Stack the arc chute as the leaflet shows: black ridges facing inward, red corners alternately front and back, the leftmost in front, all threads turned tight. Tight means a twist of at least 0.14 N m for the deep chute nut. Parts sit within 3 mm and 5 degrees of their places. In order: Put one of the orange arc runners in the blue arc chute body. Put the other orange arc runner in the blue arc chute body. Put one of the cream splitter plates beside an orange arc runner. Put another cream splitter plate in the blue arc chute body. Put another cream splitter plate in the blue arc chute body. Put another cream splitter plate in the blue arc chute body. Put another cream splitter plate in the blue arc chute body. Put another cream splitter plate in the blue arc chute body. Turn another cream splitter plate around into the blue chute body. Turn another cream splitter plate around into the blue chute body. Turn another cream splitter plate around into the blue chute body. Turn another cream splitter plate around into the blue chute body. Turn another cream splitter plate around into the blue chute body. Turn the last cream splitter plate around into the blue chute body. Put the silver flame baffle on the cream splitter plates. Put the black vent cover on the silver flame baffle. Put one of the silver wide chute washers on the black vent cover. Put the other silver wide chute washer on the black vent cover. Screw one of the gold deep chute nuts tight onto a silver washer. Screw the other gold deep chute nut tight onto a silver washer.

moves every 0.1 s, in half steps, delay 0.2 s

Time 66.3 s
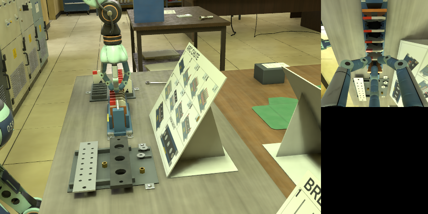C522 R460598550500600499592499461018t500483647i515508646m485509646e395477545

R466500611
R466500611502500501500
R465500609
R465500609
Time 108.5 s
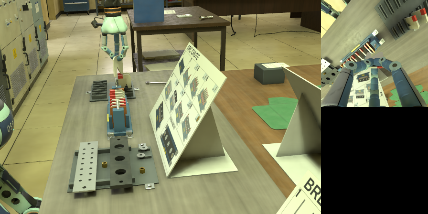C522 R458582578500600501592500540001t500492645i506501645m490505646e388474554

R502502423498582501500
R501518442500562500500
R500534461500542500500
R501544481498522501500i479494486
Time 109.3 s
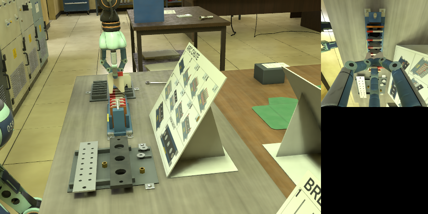C522 R459591557500600500593500462001t500492645i506501645m490505646e391475546

hold
R501520502496504501500
R503538503493508504500
R503542503i479495486m524484482
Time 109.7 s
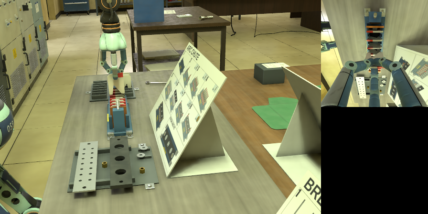C522 R459592557500600499593500462001t500492645i506501645m490505646e391475547

R502536499
R499528498498500501500
R500520500
R501510502
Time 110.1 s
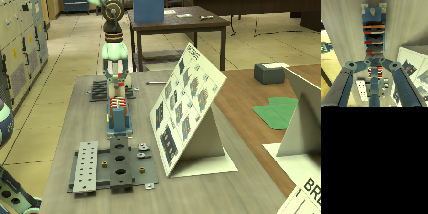C522 R459601557498600496591501459001t500492645i506502645m490505646e397479548

hold
hold
hold
R500516500
R500530500500498500500t500511494i485495491m519487487
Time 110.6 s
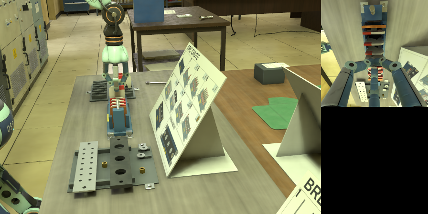C522 R459603557498600496591500459001t500492645i506502645m490505646e398480549

R500524500t500504498i494499497m507495496
R500508500t500499500i501501500m499500500
Rt500497500i503502500m498502500
hold
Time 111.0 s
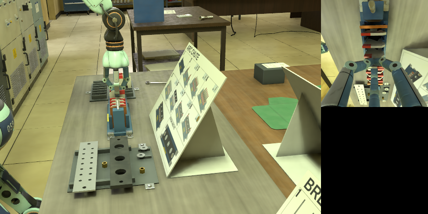C522 R460607557497600496592501460002t500491645i506502645m489506647e401482549

hold
Rm500500499
Rt500499500i503502500
Rt500498501i503503501m499500500
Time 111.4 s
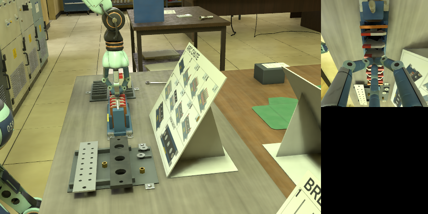C522 R459607557498600496592500460007t500488645i509503645m488507647e401482549

R500498500t500495501i506505501m497502500
R500476500504500499500t500495501
R499452504
R498448532505500497500i502501501m499501501
